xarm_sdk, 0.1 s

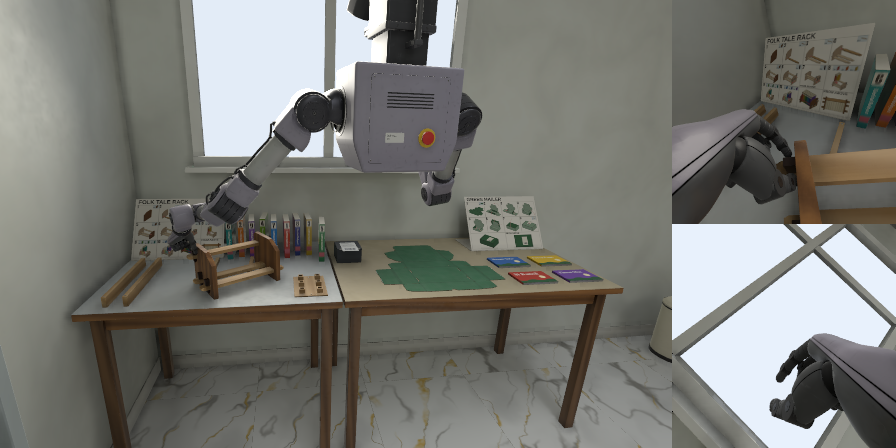R 578 -315 1440, 78 -12 -61, 63 11 77, 11, tips 15 28 124, 22 65 125, 5 43 74, -11 40 66, -27 38 59. L 501 603 932, 25 -33 -91, -75 -66 3, 10, tips 15 -30 124, 22 -66 125, 5 -43 68, -11 -41 61, -27 -39 54. Base. Camera -922 416 1438, 92 -26 -28, -26 -96 2
right.set_servo_cartesian([577.7, -314.6, 1439.8, 128.5, 9.0, 88.6])
right.set_gripper_position(100)
right.move_thumb(14.8, 27.8, 124.1)
right.move_index(22.1, 65.2, 125.1)
right.move_middle(5.0, 43.2, 73.8)
right.move_ring(-11.3, 39.8, 65.8)
right.move_little(-27.0, 37.6, 59.2)
left.set_servo_cartesian([501.3, 603.5, 932.0, 177.8, -24.5, -47.7])
left.set_gripper_position(91)
left.move_thumb(14.6, -29.5, 123.8)
left.move_index(22.2, -66.2, 125.2)
left.move_middle(5.0, -43.3, 68.5)
left.move_ring(-11.5, -40.6, 61.4)
left.move_little(-27.4, -38.7, 54.3)
base.move(0.0, 0.0, 0.0)

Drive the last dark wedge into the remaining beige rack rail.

right.set_servo_cartesian([577.7, -314.7, 1439.8, 128.5, 9.1, 88.6])
right.set_gripper_position(106)
right.move_thumb(14.9, 28.2, 124.1)
right.move_index(22.0, 65.1, 125.1)
right.move_middle(5.0, 43.2, 73.9)
right.move_ring(-11.4, 39.8, 65.8)
right.move_little(-27.4, 37.9, 59.5)
left.set_servo_cartesian([498.5, 608.9, 939.0, 177.8, -24.6, -47.7])
left.set_gripper_position(115)
left.move_thumb(15.6, -25.5, 124.8)
left.move_index(22.1, -65.2, 126.2)
left.move_middle(5.0, -43.3, 73.5)
left.move_ring(-11.5, -39.7, 65.4)
left.move_little(-27.5, -37.9, 57.5)
base.move(0.0, -0.3, 0.0)
